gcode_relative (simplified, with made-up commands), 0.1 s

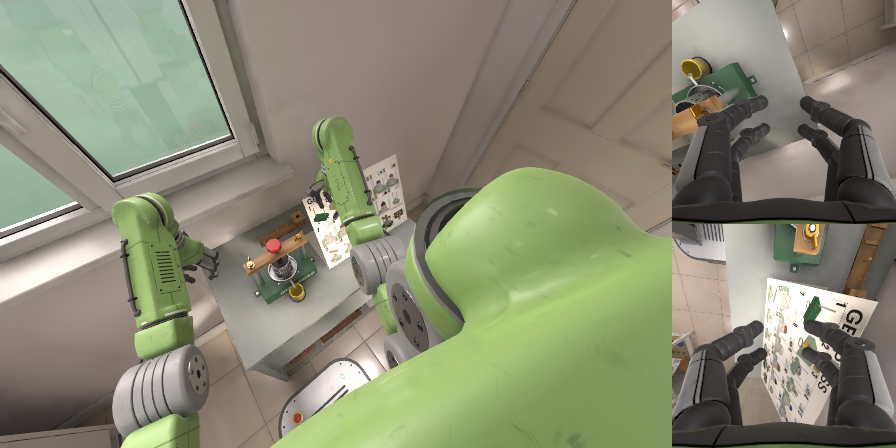R 484 -337 278, 0 1 -100, 99 13 0, 44, tips 19 -30 147, 18 30 147, -18 30 147, -18 -30 147. L 549 74 236, 0 1 -100, 46 89 0, 35, tips 19 25 146, 18 -26 146, -18 -25 146, -18 26 146. Base. Camera 92 -47 854, 47 -36 -81, -61 -79 0

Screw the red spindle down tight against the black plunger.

T1 G91 G1 X0.0 Y0.0 Z0.0 A0.0 B0.0 C0.0 S44.9
T2 G91 G1 X0.0 Y0.0 Z0.0 A0.0 B0.0 C0.0 S35.0
